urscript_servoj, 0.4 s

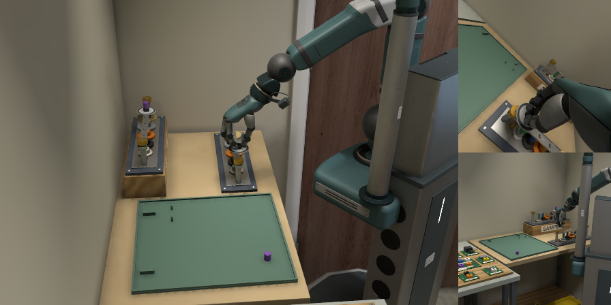R joints -56 -10 133 20 1, 278 346 925, -1 0 -100, 57 82 0, 9, tips 15 34 124, 24 57 126, 6 58 125. Torso joints 470. Base. Camera -689 1231 1641, 65 -57 -49, -66 -75 0
servoj([-0.9702, -0.1763, 2.3198, 0.3564, 0.0089])
rq_move(232)
set_thumb([0.015, 0.034, 0.124])
set_index([0.024, 0.057, 0.126])
set_middle([0.006, 0.058, 0.125])
set_torso([0.470])
set_base([0.000, 0.000, 0.0000])

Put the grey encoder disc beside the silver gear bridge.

servoj([-0.7109, -0.1711, 2.2742, 0.3975, 0.0003])
rq_move(255)
set_thumb([0.016, 0.044, 0.122])
set_index([0.023, 0.051, 0.124])
set_middle([0.006, 0.054, 0.123])
set_base([0.000, 0.000, -0.0002])
